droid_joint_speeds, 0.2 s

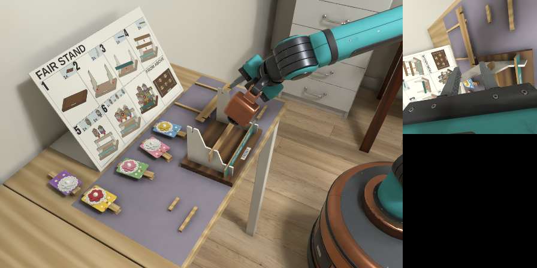R joints -47 -7 116 -41 50 -29, 552 369 131, 65 -3 -76, -75 -14 -64, 40. Base. Camera 100 1033 720, 48 -54 -69, -74 -67 0

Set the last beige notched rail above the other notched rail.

[0.52, 0.48, -0.56, 1.34, 0.57, -1.37, 0.64, 0.000, 0.000, 0.00]
